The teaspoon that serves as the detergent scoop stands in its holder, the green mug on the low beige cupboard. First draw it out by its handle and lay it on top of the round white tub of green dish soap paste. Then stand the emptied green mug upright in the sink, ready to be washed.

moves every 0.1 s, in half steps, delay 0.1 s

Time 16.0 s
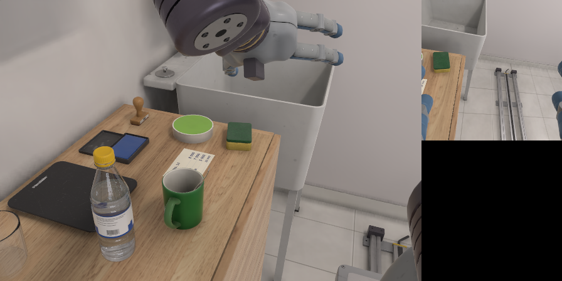C532 R527543379544545578590474465126t518426647i518574647m482574647r482426647e570458306

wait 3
R500502500e490488503
Re482480505
Re477474507
R498502501e477474507
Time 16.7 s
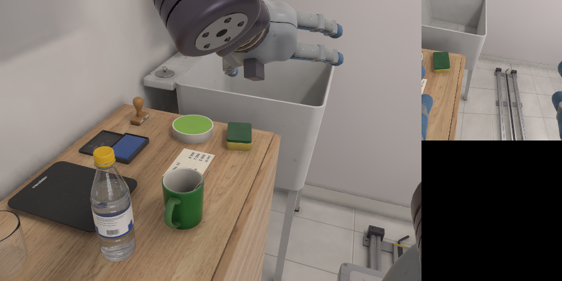C532 R527543379544545578590474465126t518426647i518574647m482574647r482426647e567454307

Re473470509
Re469468509
Re465466511
Re463464512
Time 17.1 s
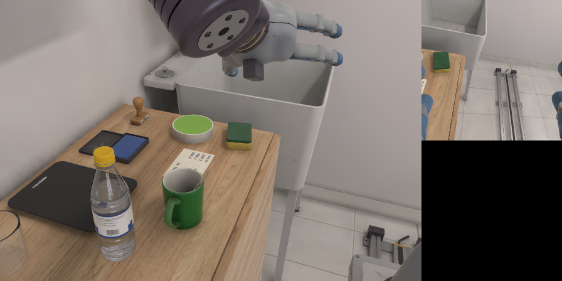C532 R526543379544545578590473465126t518426647i518574647m482574647r482426647e561448309

Re462464513
Re461466511
R497502499e461470511
Re463472512
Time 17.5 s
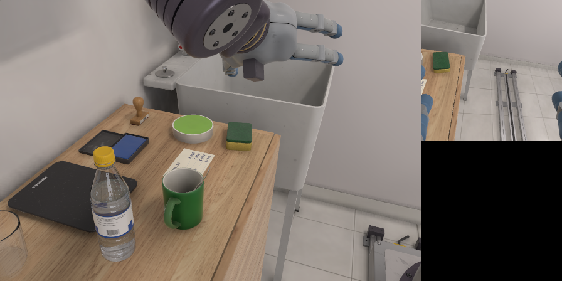C532 R526543379544545578590473465126t518426647i518574647m482574647r482426647e553440311

Re465474511
Re467476510
Re469478509
Re473482509
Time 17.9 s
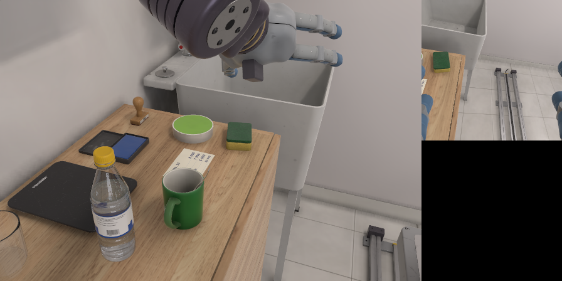C532 R526543379544545578590473465126t518426647i518574647m482574647r482426647e546435314

Re479484506
R500500500e482488505
Re487490505
Re490492503
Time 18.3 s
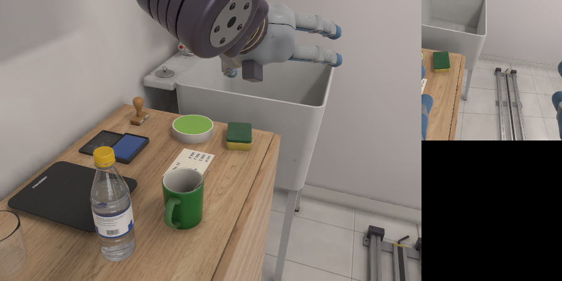C532 R526543379544545578590473465126t518426647i518574647m482574647r482426647e542433315

R502500499e494494501
Re498494501
R502498499
hold
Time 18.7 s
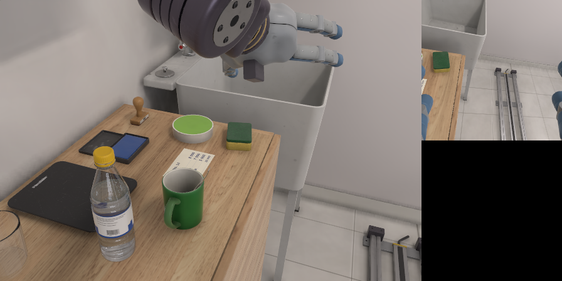C532 R526543379544545578590474465126t518426647i518574647m482574647r482426647e541432315

hold
hold
hold
hold
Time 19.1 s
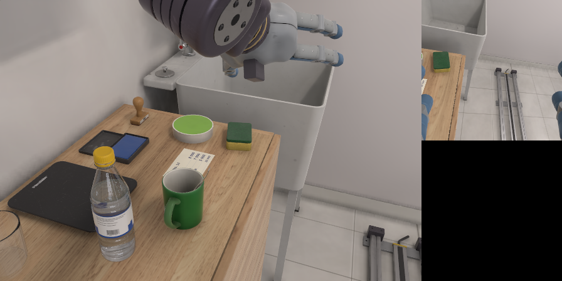C532 R526543379543545578590474465126t518426647i518574647m482574647r482426647e541432315

hold
R500500500
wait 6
R494504505510526515500t500501500
R487508509519554529500t500504500i500496500m500496500r500504500
R483512511523566533500t500507500i500493500m500493500r500507500
R489514505523568533500t500509500i500490500m500490500r500510500
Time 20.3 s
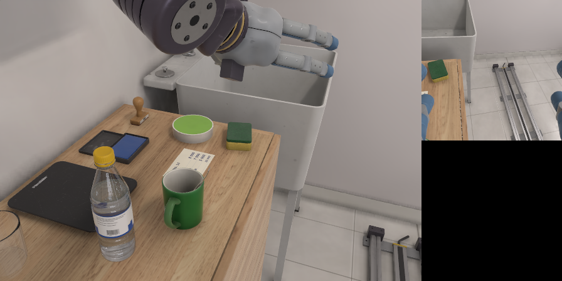C532 R525544380559545567578493437123t518431647i518569647m482569647r482431647e534436319

R491518500525568532500t500510500i500490500m500490500r500510500
R492520497525568532500t500508500i500490500m500490500r500510500
R496522496527566531500t500506500i500490500m500490500r500510500
R497524495526568529500t500505500i500489500m500489500r500511500
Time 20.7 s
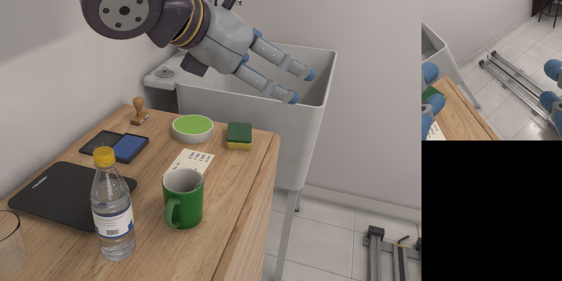C532 R524549379575550543537522410099t518442647i518557647m482557647r482443647e529443327

R497524495525568528500t500506500i500489500m500489500r500511500
R497522495527568527500t500507500i500489498m500489498r500511498
R499522494529568526500t500508500i500489493m500489493r500511493
R499522494528568524500t500508500i500489489m500489489r500511489
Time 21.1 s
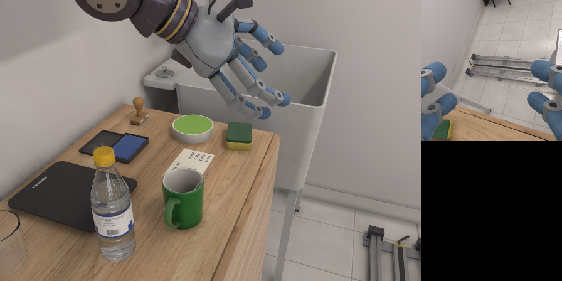C532 R523554376579560515485543411076t518450647i518542644m482542644r482458644e528446335

R500522496527570522500t500508496i500490486m500490486r500510486
R498520496529570521500t500509492i500491490m500491490r500509490
R500520496530570519500t500509490i500497495m500497495r500503495
R498518496530570519500t500509488i500497499m500497499r500503499
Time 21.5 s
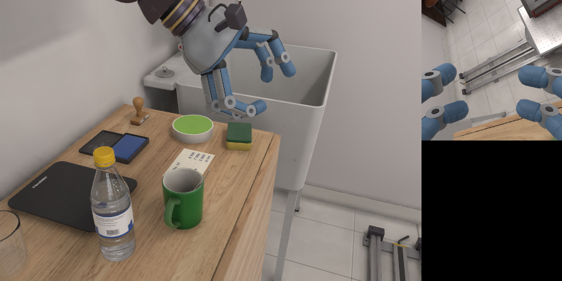C532 R523559374570571491439553442052t518462639i518530631m482530631r482470631e531447341

R497518499531570516500t500509491
R497516499530572514500t500506499i500495499m500495499r500505499
R496516500529572512500t500506503i500485494m500485494r500515494
R496514500527572513500t500496502i500499500m500499500r500501500
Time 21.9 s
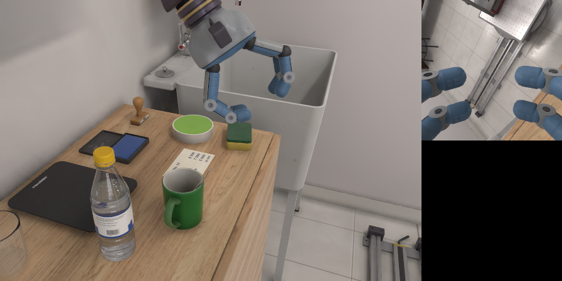C532 R522563374553581475416553493037t518471634i518524629m482524629r482476629e537445345

R494514501526572511500t500499496i500504501m500504501r500496501
R494514501526574511500t500503495i500504502m500504502r500496502
R491516500525574510500t500503497i500504501m500504501r500496501
R489514501524574508500
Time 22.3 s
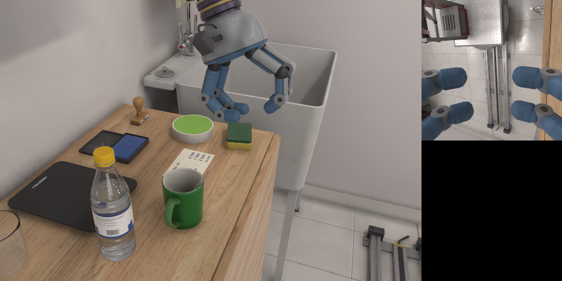C532 R519566374531590469423543547037t518473630i518526630m482526630r482474630e544442346

R487514502522574507500
R488514504522576507500i500501500m500501500r500499500
R485514505520576508500
R484514504520576508500
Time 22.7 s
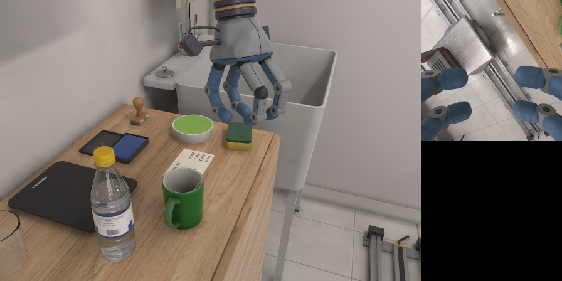C532 R516569374510595472459530586040t518472630i518528631m482528631r482472631e549438346

R484516504518576509500
R485514505516576510500
R484514508515576508500
R483514506513576509500
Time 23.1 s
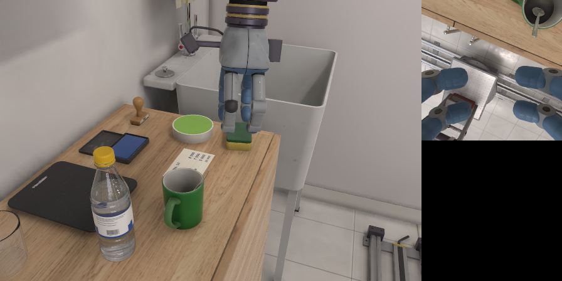C532 R512573376492598483510517598040t518472630i518528631m482528631r482472631e553436343

R483514506513576509500
R484514508513576512500
R484514508513576512500
R486514507511576512500
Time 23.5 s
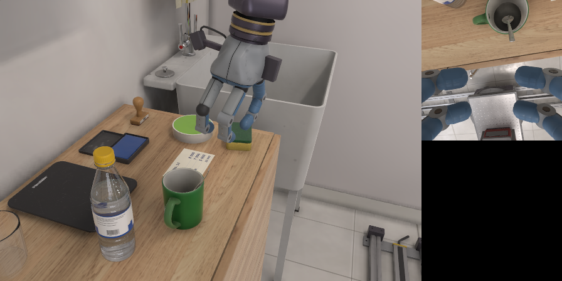C532 R508576378480598500560512579040t518472630i518528631m482528631r482472631e553434341

R486514507512576514500
R488516506512576514500
R490514503512566514500
R493512504511556512500
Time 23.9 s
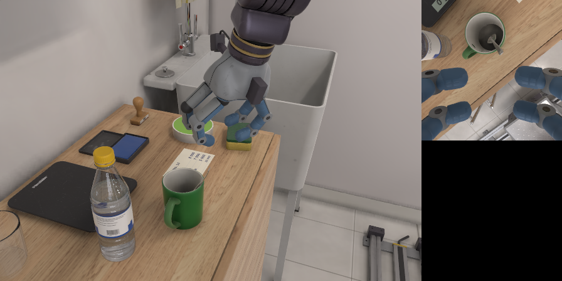C532 R505579380476595520591515539040t518472630i518528631m482528631r482472631e549435339

R495510503511552512500
R493514499514558515500
R493516495518568518500
R493518490520572521500
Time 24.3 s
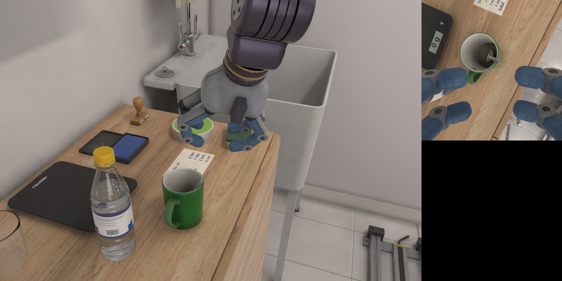C532 R504581381479590539597523499040t518472630i518528631m482528631r482472631e543437336

R496518488522566520500
R498512492515542512500
R500504496
R500500500501502502500
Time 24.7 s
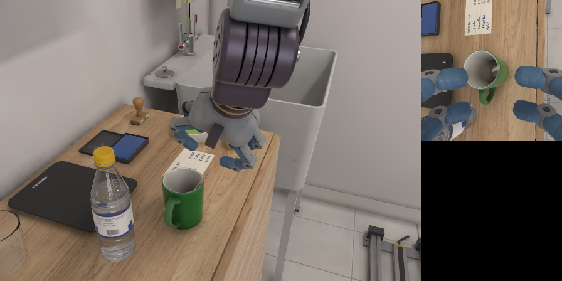C532 R504584380486583554590534471040t518472630i518528631m482528631r482472631e534441332

hold
hold
R501522515t500502500i500498500m500498500r500502500
R500546531t500505500i500495500m500495500r500505500
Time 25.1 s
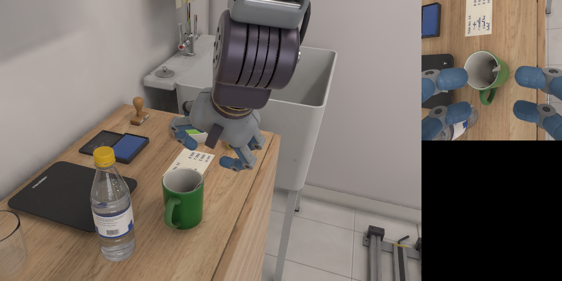C532 R504585381485583554590535472039t518473630i518528631m482528631r482472631e533442334

R499560538499502498500
R499556534t500503500i500495500m500495500r500505500
R498550532t500502500i500495500m500495500r500505500
R498544530i500496500m500496500r500504500
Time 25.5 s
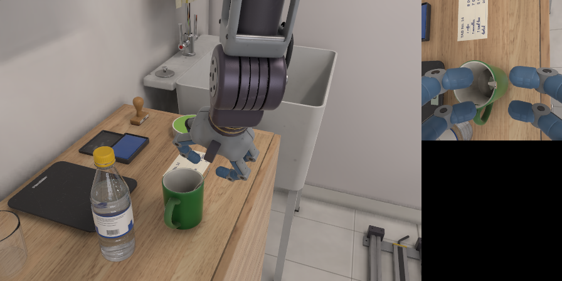C532 R503597388486583554590533471028t518477630i518522630m482522630r482478630e527452344

R496538527t500502500
R495532521t500501500i500499500m500499500r500501500
R495518512t500502499i500494498m500494498r500506498
R500508504t500501500i500499500m500499500r500501500
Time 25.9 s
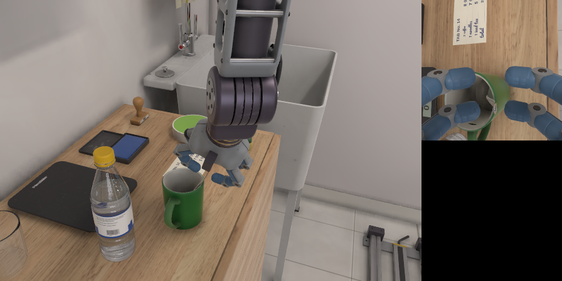C532 R503604393486583554590534471023t518479630i518518630m482518630r482482630e524459349

Rt500501500i500498500m500498500r500502500
Rt500501501
Rt500504501i500496501m500496501r500504501
Rt500505500
Rt500505500i500495500m500495500r500505500
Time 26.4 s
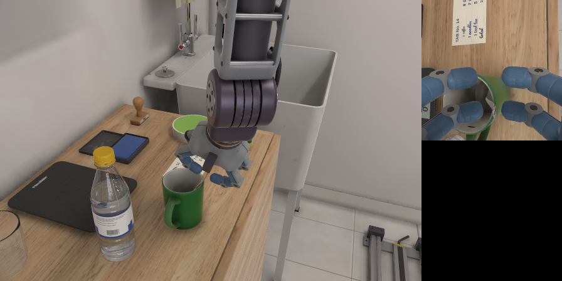C532 R503604393486583554590534471017t518482631i518515631m482515631r482485631e524459349

Rt500505500i500495500m500495500r500505500
Ri500495500m500495500r500505500
Rt500504500i500495500m500495500r500505500
Rt500504500i500495500m500495500r500505500
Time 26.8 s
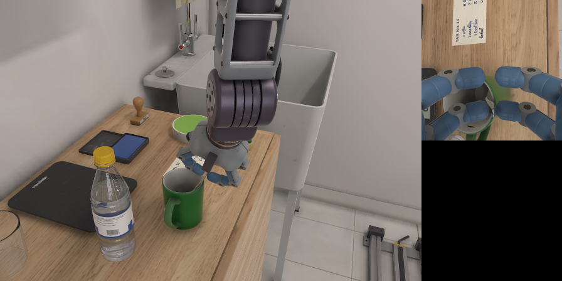C532 R503604393486583554590534471006t518488631i518510631m482510631r482490631e524459349

Rt500504500i500495500m500495500r500505500
Rt500504500m500500499r500500499
R500498500t500505500
R500484500t500504497i500493496m500491495r500509495
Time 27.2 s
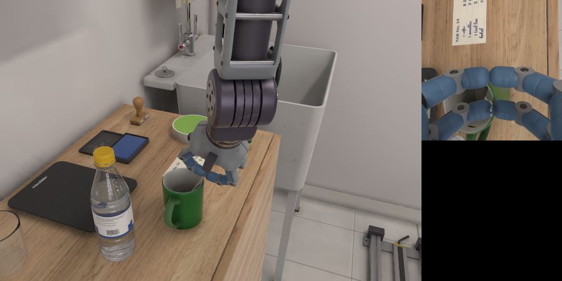C532 R503604393486583554590534471000t518492631i518506631m482508631r482492631e524459349

R500468500t500501498i500496497m500494498r500506498
R500460500t500500498
R500456500
R500446500
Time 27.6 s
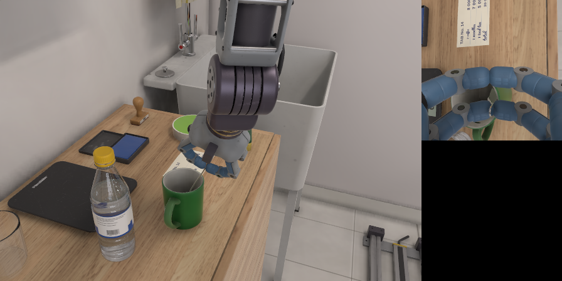C532 R503597393486583554590534471000t518492631i518505630m482507631r482493631e528452345

R498436501
R498432501t500501499i500498498
R500430500
R500430500
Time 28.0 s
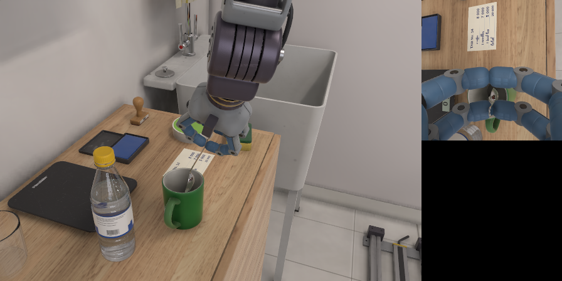C532 R502584393486583554590534471000t518492630i518505630m482507631r482493631e537442339

R500436500i500498499
R500460500
hold
hold
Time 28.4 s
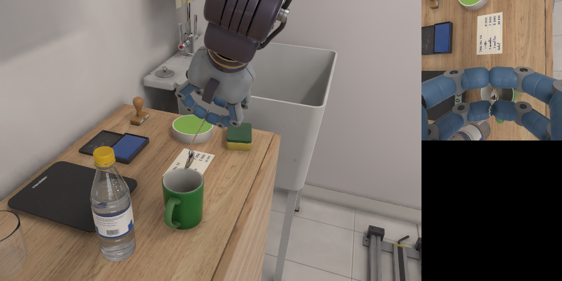C532 R503573393486583554590534471000t518492630i518505630m482507631r482493631e543436334

R500500500
hold
hold
hold
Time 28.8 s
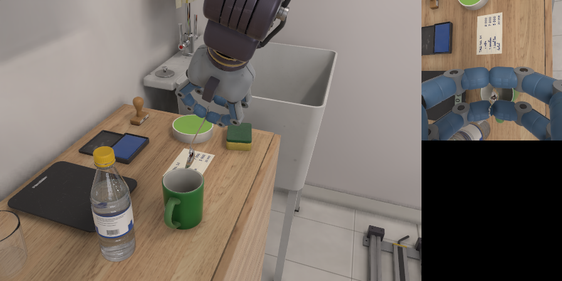C532 R503573393486583554590534471000t518492630i518505630m482507631r482493631e543436334

hold
B500497500
B500489500
B500477500
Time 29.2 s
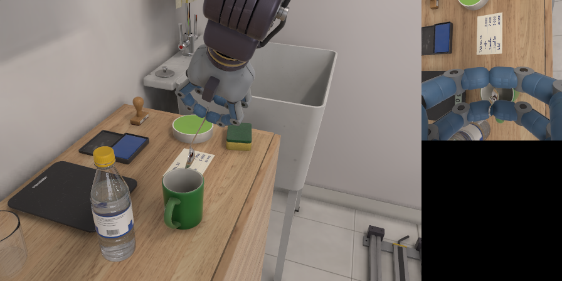C532 R503573393486583554590534471000t518492630i518505630m482507631r482493631e544436336

B500464500
B499454500
B499446500
B500439500
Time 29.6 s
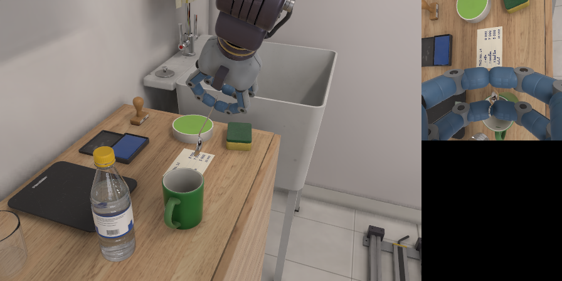C532 R508573408486583554590534471000t518492630i518505630m482507631r482493631e550436352

B500434500
B499432500
B499432500
B500434500
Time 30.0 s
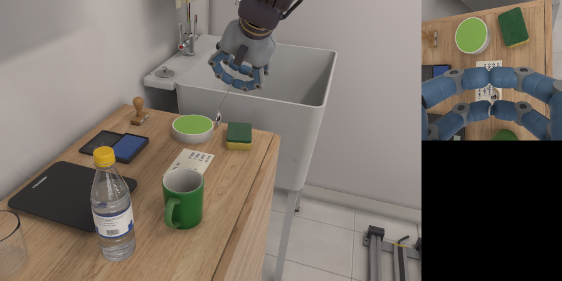C532 R518573434486583554590534471000t518492630i518505630m482507631r482493631e560436379

B500438500
B500444501
B500452501
B499461500
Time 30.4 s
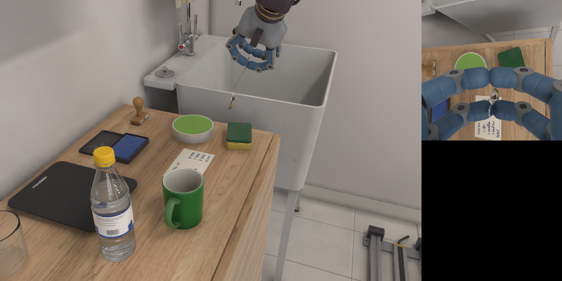C532 R526573458486583554590534471000t518492630i518505630m482507631r482493631e567436402

B499472500
B500484500
hold
hold
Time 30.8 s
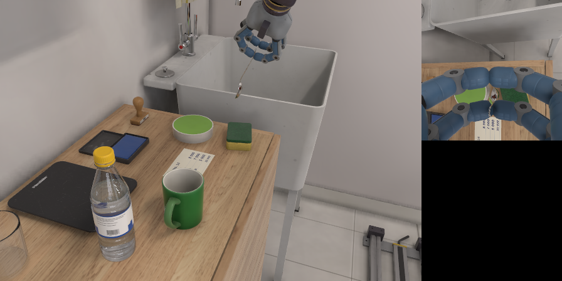C532 R530573468486583554590534471000t518492630i518505630m482507631r482493631e570436409

hold
hold
hold
hold
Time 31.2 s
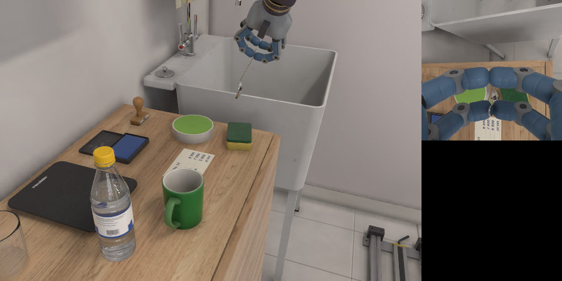C532 R530573467486583554590534471000t518492630i518505630m482507631r482493631e570436409

hold
hold
hold
R479506502505480497500
R457510504510460497500
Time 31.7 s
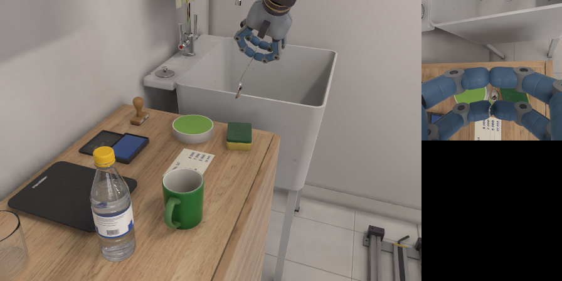C532 R529573467486583554590534472000t518492630i518505630m482507631r482493631e570436409

R448514504512450496500
R451512505512450496500
R449512506514450497500
R447512507513450498500
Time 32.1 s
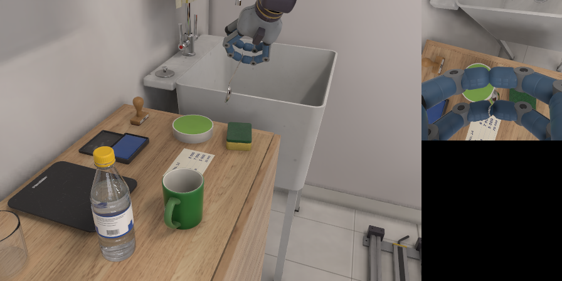C532 R518576468469579553595531508000t518492630i518505630m482507631r482493631e566440413

R446512505513450498500
R449514506512448496500
R449512506513448495500
R449512506512450496500
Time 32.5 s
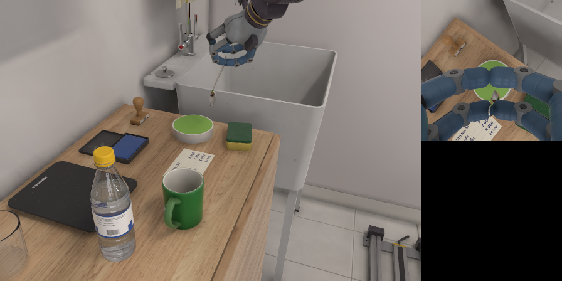C532 R507578470453576546586526544000t518492630i518505630m482507631r482493631e563445418

R446512505513450498500i500497499
R447512507513450498500
R448512508513450498500
R448512508512450496500
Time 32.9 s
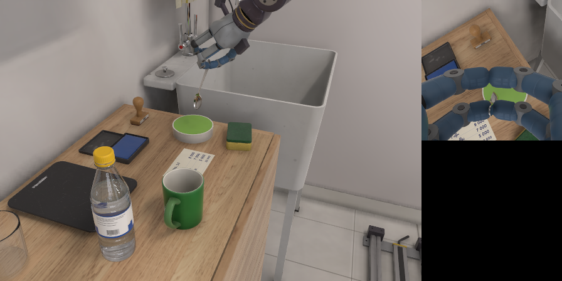C532 R495581471441573534565518574000t518492630i518505630m482507631r482493631e561450424

R447512507512448496500
R447512507512448496500
R447512507513450495500
R446512505514450497500
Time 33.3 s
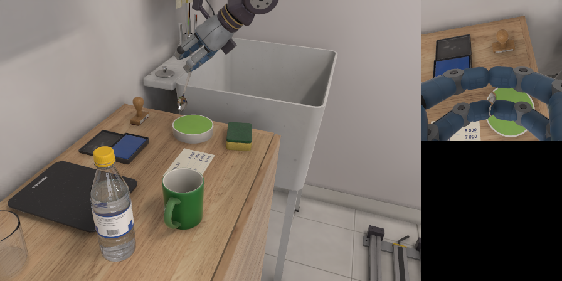C532 R484584472434573517534509593000t518492630i518504630m482507631r482493631e558457430

R446512505513450498500
R452512507510452497500
R469508505507470496500
R490502503504488498500
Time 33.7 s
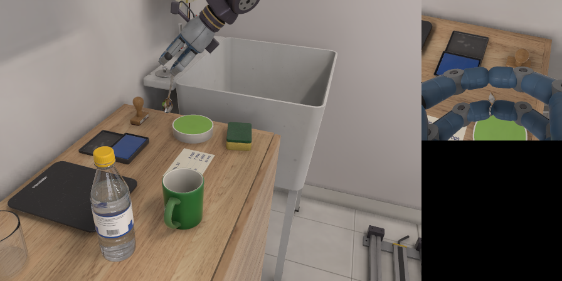C532 R473586473433574500501501600000t518492630i518504630m482507631r482493631e555464434

hold
hold
hold
hold
